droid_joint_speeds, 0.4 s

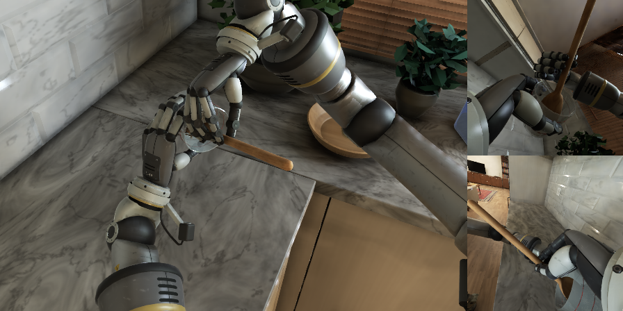R joints 117 42 -41 81 115 -96 5, 652 -158 287, -34 36 -87, 58 81 11, 5, tips 13 26 104, 17 44 106, 2 43 105, -12 56 103, -24 62 92. L joints 104 0 -68 54 23 54 74, 714 -206 253, -21 -97 11, -18 -7 -98, 69, tips 12 1 104, 17 -81 105, 3 -80 105, -11 -77 102, -23 -77 91. Torso joints 133. Camera 478 251 657, 26 -69 -67, -92 -40 5

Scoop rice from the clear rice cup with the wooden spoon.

[0.01, 0.13, -0.10, 0.37, -0.22, 0.14, -0.11, 1.00, 0.000, 0.000, 0.000, 0.000, 0.000, 0.000, 0.000, 0.000, 0.000, 0.000, 0.000, 0.000, 0.000, 0.000, 0.000, 0.01, 0.01, 0.00, 0.02, 0.00, -0.01, 0.00, 0.33, 0.000, -0.008, -0.002, 0.000, 0.003, 0.000, 0.000, 0.003, 0.000, 0.000, 0.000, 0.000, 0.000, 0.000, 0.000, -0.002]
